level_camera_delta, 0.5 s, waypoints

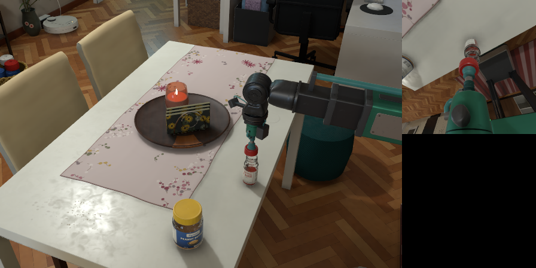R 146 720 917, -1 100 0, 66 1 75, 0. Camera 1607, 0 59 81, 100 0 0

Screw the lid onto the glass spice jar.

R506510508500488500500
